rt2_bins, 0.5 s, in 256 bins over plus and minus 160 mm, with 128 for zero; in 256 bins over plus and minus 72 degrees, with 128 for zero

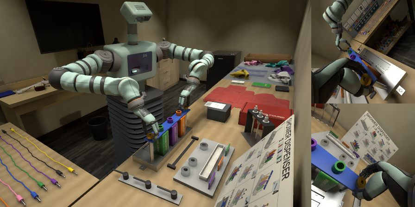R 550 -303 155, -1 -1 -100, 100 7 -1, 36, tips 13 16 104, 20 64 105, 6 64 105. L 478 -13 154, 1 1 -100, -16 99 1, 34, tips 13 -16 105, 20 -62 105, 5 -63 105. Base. Camera 1030 -656 544, -71 58 -40, 65 76 -6

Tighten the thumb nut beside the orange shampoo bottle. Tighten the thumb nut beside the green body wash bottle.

0 128 127 128 128 128 223 143 128 128 128 128 127 128 128 128 128 128 127 128 128 129 223 147 128 128 128 128 128 128 128 128 128 128 128 128
